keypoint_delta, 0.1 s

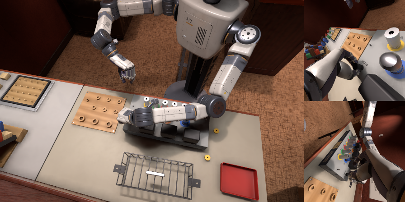R -150 648 469, -4 86 -52, 97 -9 -22, 12, tips 15 27 125, 15 66 125, 7 43 74, -10 41 66, -21 39 59. L -147 755 292, -10 99 -9, 79 2 -61, 16, tips 16 -31 125, 24 -63 125, 7 -61 125, -10 -43 56, -22 -42 51. Base. Camera 854, -4 88 47, 100 4 0

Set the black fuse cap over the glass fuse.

Rt500500500i500500500m500500500r500500500l500500500 L503504501483500507507500490t502490498i499507498m500503499r500500500l500500500 B500500500
